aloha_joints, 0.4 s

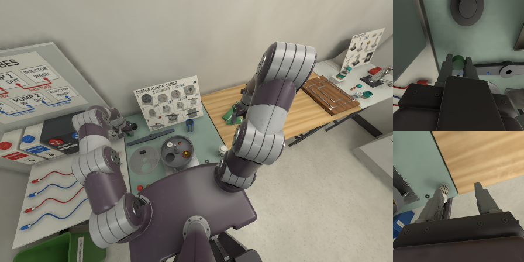R joints 40 9 27 110 0 34 150, 314 -396 1087, -1 1 -100, -17 -99 0, 63. L joints 7 70 9 60 0 41 -20, 576 248 899, 1 0 -100, -23 -97 0, 25. Torso joints 830. Base. Camera 7 -24 1689, 47 -18 -86, -36 -93 0
[0.117, 1.218, 0.152, 1.054, 0.008, 0.710, -0.351, 0.26, 0.691, 0.164, 0.475, 1.913, 0.004, 0.596, 2.616, 0.66, 0.830, 0.000, 0.000, 0.000]

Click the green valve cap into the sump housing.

[-0.015, 0.954, 0.230, 1.307, 0.010, 0.648, -0.253, 0.16, 0.691, 0.164, 0.475, 1.912, 0.004, 0.597, 2.617, 0.66, 0.830, 0.000, 0.000, 0.000]
